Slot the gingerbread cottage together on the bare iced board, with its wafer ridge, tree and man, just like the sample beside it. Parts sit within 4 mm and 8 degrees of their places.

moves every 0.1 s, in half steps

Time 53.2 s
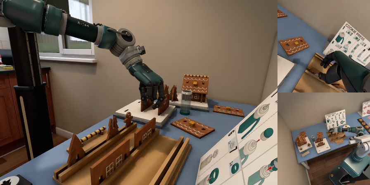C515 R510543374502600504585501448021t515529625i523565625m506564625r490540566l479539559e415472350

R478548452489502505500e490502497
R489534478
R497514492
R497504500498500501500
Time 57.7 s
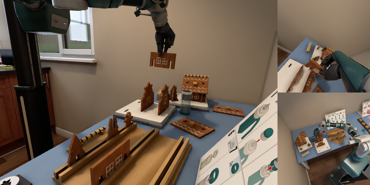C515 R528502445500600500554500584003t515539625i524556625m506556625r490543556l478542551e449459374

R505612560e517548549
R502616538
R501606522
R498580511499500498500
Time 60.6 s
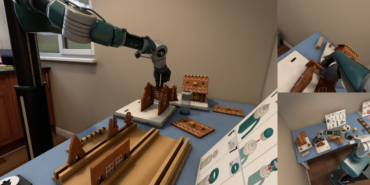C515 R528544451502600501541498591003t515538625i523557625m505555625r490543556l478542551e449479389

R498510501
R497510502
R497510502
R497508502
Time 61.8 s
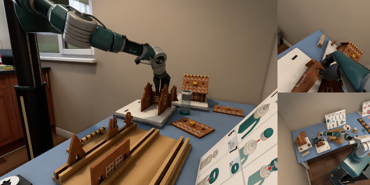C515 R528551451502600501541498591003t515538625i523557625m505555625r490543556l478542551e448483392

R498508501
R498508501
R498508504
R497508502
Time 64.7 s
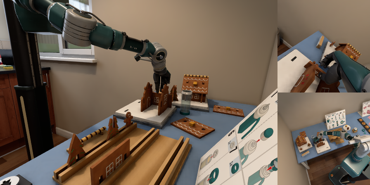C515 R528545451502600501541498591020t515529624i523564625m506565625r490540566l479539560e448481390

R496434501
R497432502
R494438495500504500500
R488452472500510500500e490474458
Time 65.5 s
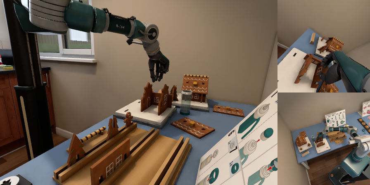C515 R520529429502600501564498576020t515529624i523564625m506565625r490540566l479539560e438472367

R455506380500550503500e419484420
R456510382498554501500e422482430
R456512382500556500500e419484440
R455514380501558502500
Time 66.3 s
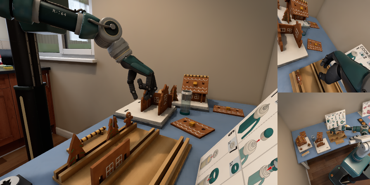C515 R502535375501600500600499503020t515529624i523564625m506565625r490540566l479539560e403466344

R459522382500556500500
R457526381500552500500
R457528383500550500500
R459534387500546500500e474486491
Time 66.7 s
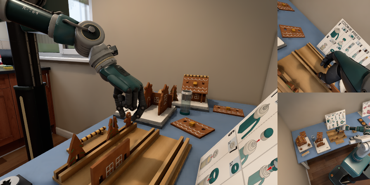C515 R493542349501600501593499464020t515529624i523564625m506565625r490540566l479539560e393464340

R464536401500538500500e485494496
R474534432499528498500
R483528463497518500500
R492516486498508501500
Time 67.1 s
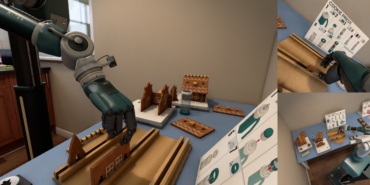C515 R488549336502600501585499448020t515529624i523564625m506565625r490540566l479539560e391464340

R498504497
hold
hold
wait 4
R498514504
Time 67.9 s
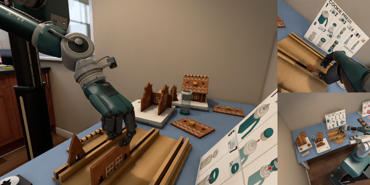C515 R488549335501600501585499448020t515529624i523564625m506565625r490540566l479539560e391464340

R498530504
R498536504
R497532502498502501500
R498518504
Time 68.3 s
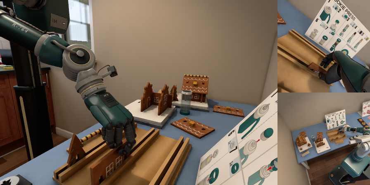C515 R488556335501600501585500447020t515529624i523564625m506565625r490540566l479539560e393468342

hold
hold
hold
Rt500505500i500496500m500495500
hold
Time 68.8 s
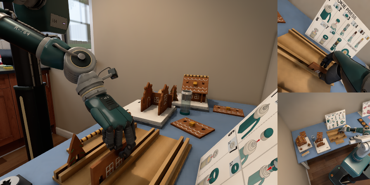C515 R488557336501600500585500447019t515530624i523564625m506564625r490540566l479539560e393469342

Rm500495500
Rt500504500i500496500m500495500
Rt500504500i500496500m500495500
Rt500504500i500496500m500495500
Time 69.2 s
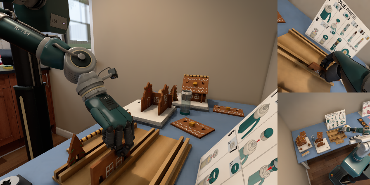C515 R488557336501600500585500447007t515536624i524559625m506557626r490540566l479539560e393469342

Rt500501500i500496500m500499500
Rt500499499i500496500
Ri500497500
Rt501509498i499498499m500495498l500500499
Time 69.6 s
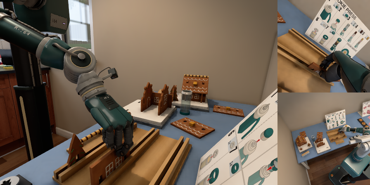C515 R488557336501600500585500447007t515534624i524555626m506556626r490540566l479539560e393469342

Rt502517495i499496498m499492497r500500497l500500497
Rt502522493i498494497m499490496l501500497
R497488502t502519493i499492497m499490495r500500497
R497468502r500500497l501501498
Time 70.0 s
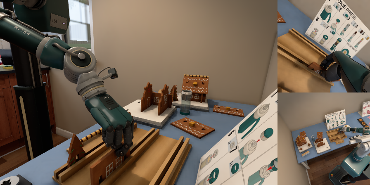C515 R488557336501600500585500447003t515538624i523556625m506556626r490540563l479539557e393468342

R500450507500498500500l501500498
R502444516500492500500i498492497r500500497l500500498
R509444537500482500500r500500497l500500498
R517448569500468500500
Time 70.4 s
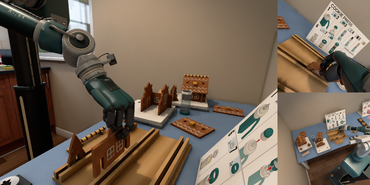C515 R489546339501600500588499453003t515538624i524556625m506555626r490540560l479540554e390463340

R524452596500456500500r500501497l500501498
R527458611500448500500e520492501
R529464617500444500500
R529466617501440502500r499501499l500501499
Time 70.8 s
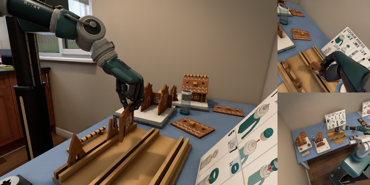C515 R495536361501600500599499488003t515538624i524556625m506555626r491541557l479540552e394462340

R529472617501438502500
R529474617502438499500
R530476619502438499500t501517494r500502499l500501499
R530478619500438500500
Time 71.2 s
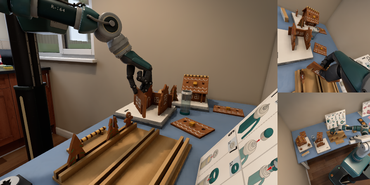C515 R502531386501600500594499534003t515538624i524556625m506555626r490542556l478542551e405465343

R530482619500440500500e575512533
R529486621500442500500
R530490619500444500500
R527496615502450499500
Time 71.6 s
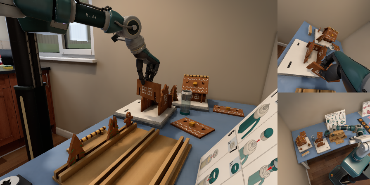C515 R508528412500600500571500571003t515538624i524556625m506555626r490543556l478542551e422468352

R522504594502460499500
R512516562500474500500
R506518533500486500500
R499510513
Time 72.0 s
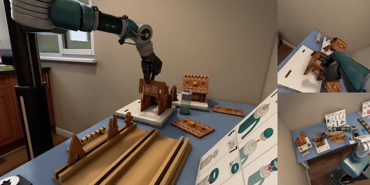C515 R512530427500600500554500584003t515538624i524556625m506555626r490543556l478542551e432472361

R499502506
hold
hold
hold
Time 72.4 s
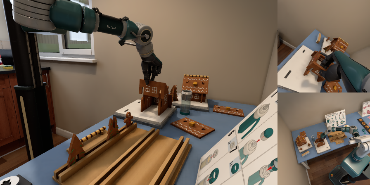C515 R512531427500600501554499584003t515538624i524556625m506555626r490543556l478542551e432473362

R499502506500492497500
R500506510501486494500
R500508510499486496500
R500508507498490497500
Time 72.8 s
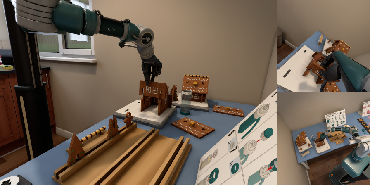C515 R513532428503600501546498589003t515538624i524556625m506555626r490543556l478542551e432474363

R499516506e503502505
R497526502
R498530501
R498532501
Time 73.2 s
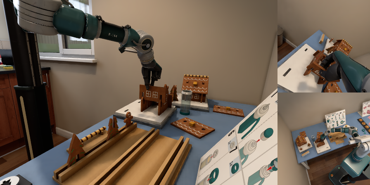C515 R513538428503600500545498589003t515538624i524556625m506555626r490543556l478542551e433475364

R497524502
R498516501
hold
R498502504
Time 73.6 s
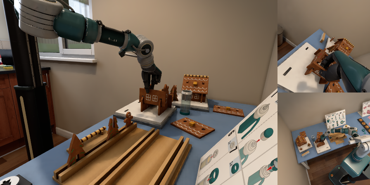C515 R513542428504600500545498589003t515538624i524556625m506555626r490543556l478542551e433477365

hold
hold
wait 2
R497502502
R498504504
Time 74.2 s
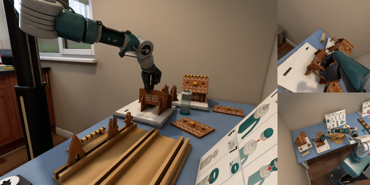C515 R513542428504600500545498589003t515538624i524556625m506555626r490543556l478542551e433478365

R498506504
R498508501
R498510501
R498510501
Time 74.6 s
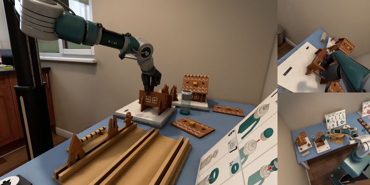C515 R513544429503600500545498589003t515538624i524556625m506555626r490543556l478542551e433479366

R498508504
R498508504t500516494i498491496m500489494
R498510501
R498510501
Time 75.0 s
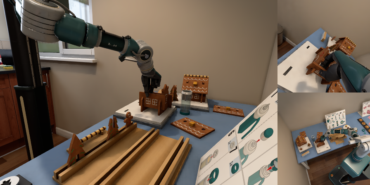C515 R513547428504600500545498589003t515537624i523555625m508555625r490543556l478542551e433480367

R498510501
R497510502
R498510504
R498508504
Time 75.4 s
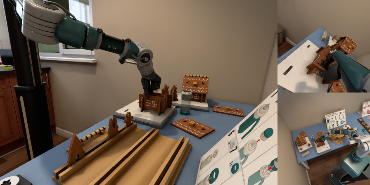C515 R513549429504600500546498589003t515537624i523555625m508555625r490543556l478542551e432481367

R498508504
R498508501
R498510501
R498510501
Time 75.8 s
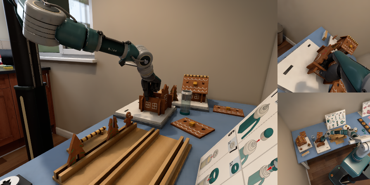C515 R513551428504600500545498589003t515537624i523555625m508555625r490543556l478542551e432482368

R497510502
R497506502
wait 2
Rt500509498i499496499m499495498
Rt501500500i500500501m500499500
Rt500499500i500501500m500501500
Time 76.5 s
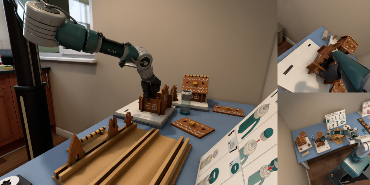C515 R513552429504600500546498589005t515536625i523556626m508555625r490543556l478542551e432483369

Rt500499500i500502500m500502500
Rt500499499i500502499m500502499
Rt500498500i500503500m500503500
Rt500494500i500506500m500507500r500499504l501498502
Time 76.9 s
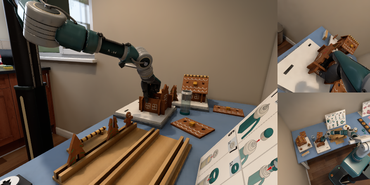C515 R513553428504600500545498589010t515534624i523559625m508558625r490543556l478542551e432483369

R500498503t500495500i500506500m499506500l500499503
Ri500505500r500498507l501498506
Rl500499503
Ri501500500r500500503
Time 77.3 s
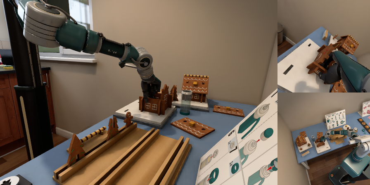C515 R513553429504600500545498589019t515530624i523564625m507564625r490541563l478540556e432483369

Rr500500502l500499503
Rr500500502l501499503
Rm499500500
Rr500500502l500500502
R497486502t500499500i500501500m500501500r500499501l500500501
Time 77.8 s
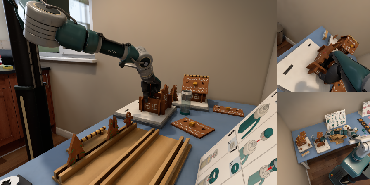C515 R513553429504600500546498589019t515530624i524564625m506564625r490541565l479539559e432483369

R497466502
R497446502e502472482
R497436502e502466479
R497432502
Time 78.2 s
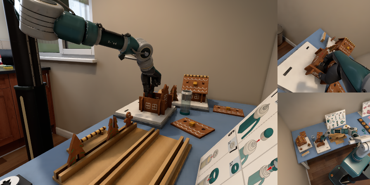C515 R513543428504600500545498589021t515529624i524564625m507565625r490540566l479539560e433478365

R496432501500502500500
R490440490501510502500
R478458469503522505500
R464476442507536510500
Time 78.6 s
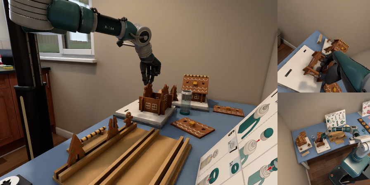C515 R510531425503600501553498585021t515529624i524564625m507565625r490540566l479539560e429472359

R454494420508552511500
R449506411511560512500
R449512414514562512500e415478450
R451516417514564510500e418476457
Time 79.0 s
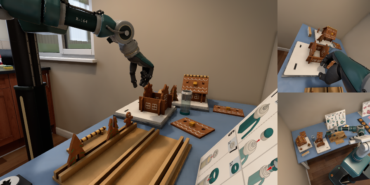C515 R500531407496599510583498556021t515529624i524564625m507565625r490540566l479539560e412468347

R452518421515564507500e420476463
R452522421516564506500
R452524421518564505500
R452526421517564503500
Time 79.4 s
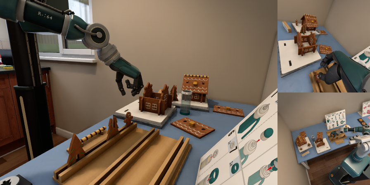C515 R490536389500597524599498511021t515529624i524564625m507565625r490540566l479539560e395463341

R452530421517564500500
R451536420518562497500
R450544418517562496500
R457546432514552495500
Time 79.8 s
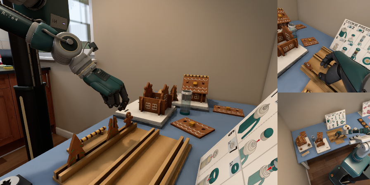C515 R481544371514593534594498465021t515529624i524564625m507565625r490540566l479539560e381460338

R471544459509538496500
R487532482503522498500
R495518496502510499500
hold
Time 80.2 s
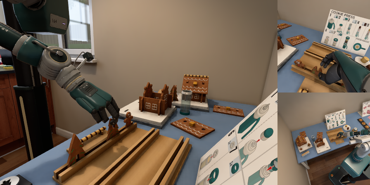C515 R477551365523591535585499448021t515529624i524564625m507565625r490540566l479539560e378463339

R498500501
hold
hold
hold
R501512509
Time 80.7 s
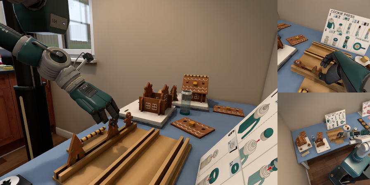C515 R477551365523591535585499448021t515529624i524564625m507565625r490540566l479539560e378463339

R504528512498502501500
R506536515
R508534514
R506532513
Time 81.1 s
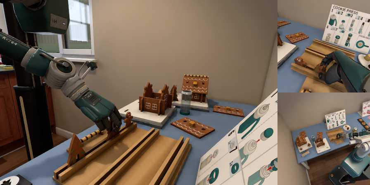C515 R479559368523591535585499447021t515529624i524564625m507565625r490540566l479539560e380470341

R502528510
R500516507
hold
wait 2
Rt500505500i500496500m500496500
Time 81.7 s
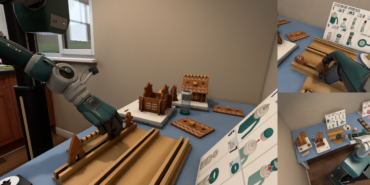C515 R479562369523591534585499447021t515529624i524564625m507565625r490540566l479539560e381474343

hold
Rt500505500m500496500
Rt500504500i500496500m500495500
Rt500504500i500496500
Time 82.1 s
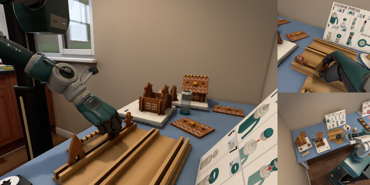C515 R479562369523591534585499447010t515535624i524559625m507559625r490540566l479539560e381474343

Rt500504500m500495500
Rt500504500i500496500m500495500
Rt500499500i500496500m499500500
Ri499497501
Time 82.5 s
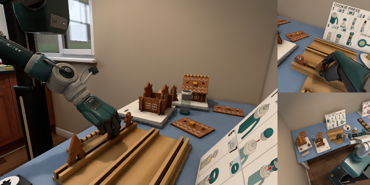C515 R479562369523591534585499447006t515535625i524556626m506556626r490540566l479539560e381474343

Rt501509497i499498499m499496498l500500499
Rt502517495i498496498m500492497r500500497l501500498
Rt502521492i498493496m500490496l501500497
R498486504t502519493r500500497
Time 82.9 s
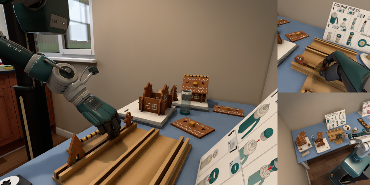C515 R479562369523591534585499447003t515538624i523556625m507556625r490540563l479539557e381474343

R498464504t501518493i498491496m499490495r500500497l501501497
R500446510r500500497
R501440522r500500497l500500498
R504446551r500500497l500500498
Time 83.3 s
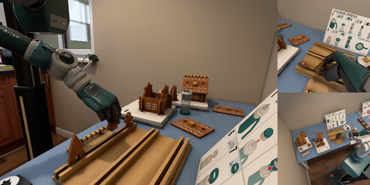C515 R480551372523591534585499447003t515538624i523556625m506556625r490540560l479539554e380468341

R509454589500498500500e517508503
R514466620500496500500r500501498l500501498e531532513
R516476633500496500500
R514486637500496500500
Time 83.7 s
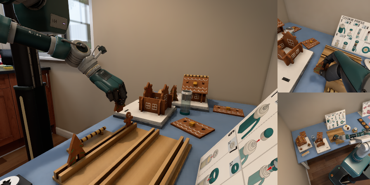C515 R483544397522591535586499449003t515538624i523556625m506556625r490540558l479540552e386475343

R514494637500496500500r499501499l500501499
R513506633500496500500
R513518626500496500500e552576564
R510530601500496500500i499492497r500501499l500501499e542560556
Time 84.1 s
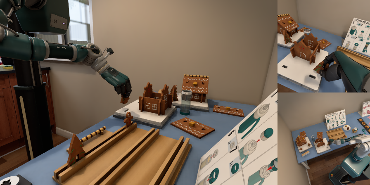C515 R486547425521591535587499451003t515538624i523556625m506556625r490541557l478541552e397493356

R505538563e522542541
R500540527e505524524
R499534508t501517494m499490495r500502499
R497524502
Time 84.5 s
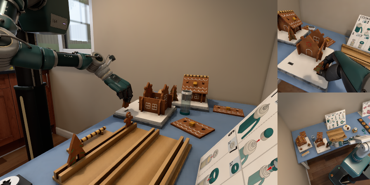C515 R486554430520591536588499452003t515538624i523556625m506556625r490543556l478542551e400499362

R497512502
R500504503
hold
hold
R498498501
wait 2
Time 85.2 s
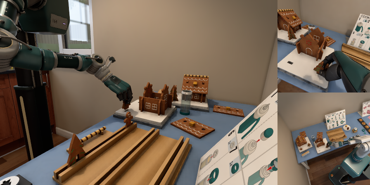C515 R486556430520591536588499452003t515538624i523556625m506556625r490543556l478542551e399500363

hold
R498500501
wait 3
R498502501496496498500
R500504503492494499500
R500504503493494500500
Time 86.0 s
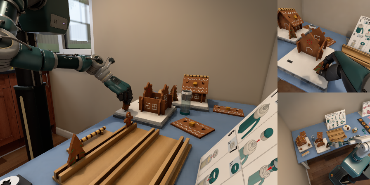C515 R486556430520592533589497454003t515538624i523556625m506556625r490543556l478542551e399500363

hold
R498502501497498500500t500517493
hold
hold
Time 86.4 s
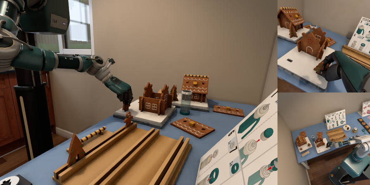C515 R487557430520593532589496456003t515538624i523556625m506556625r490543556l478542551e400500363

hold
R500500503
R500500503500502500500
R500500503
R500502503
